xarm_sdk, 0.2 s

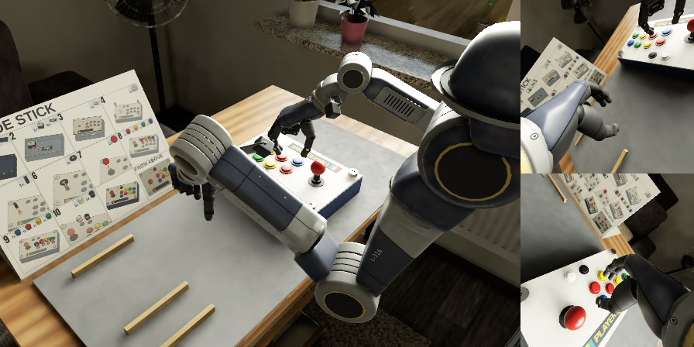R 478 -39 123, 0 0 -100, 88 48 1, 44, tips 15 18 124, 23 77 125, 7 76 125, -10 40 65, -21 39 59. L 451 251 161, 0 0 -100, -87 49 0, 45, tips 15 -16 124, 24 -77 125, 6 -77 125, -10 -40 65, -22 -39 59. Base. Camera -35 630 715, 53 -58 -62, -73 -68 2
right.set_servo_cartesian([477.7, -39.1, 122.9, 179.7, -0.1, 118.9])
right.set_gripper_position(387)
right.move_thumb(15.3, 17.7, 124.4)
right.move_index(23.4, 76.5, 125.1)
right.move_middle(6.6, 76.2, 125.1)
right.move_ring(-9.8, 40.2, 65.4)
right.move_little(-20.9, 39.0, 59.2)
left.set_servo_cartesian([450.8, 250.9, 161.4, 180.0, -0.2, -119.5])
left.set_gripper_position(400)
left.move_thumb(15.3, -16.4, 124.4)
left.move_index(23.9, -76.6, 125.3)
left.move_middle(6.2, -76.6, 125.1)
left.move_ring(-10.2, -40.3, 65.5)
left.move_little(-21.6, -38.9, 59.3)
base.move(0.0, 0.0, 0.0)

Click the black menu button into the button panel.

right.set_servo_cartesian([472.2, -85.7, 134.2, 180.0, -0.1, 118.9])
right.set_gripper_position(397)
right.move_thumb(15.4, 17.2, 124.1)
right.move_index(23.7, 76.5, 125.1)
right.move_middle(6.5, 76.4, 124.9)
right.move_ring(-9.7, 40.0, 66.4)
right.move_little(-20.6, 39.3, 59.7)
left.set_servo_cartesian([451.2, 250.7, 161.1, 179.9, -0.2, -119.5])
left.set_gripper_position(396)
left.move_thumb(15.3, -16.5, 124.4)
left.move_index(23.7, -77.0, 125.2)
left.move_ring(-10.0, -40.3, 65.4)
left.move_little(-21.3, -38.9, 59.1)
base.move(-0.1, -0.1, 0.0)
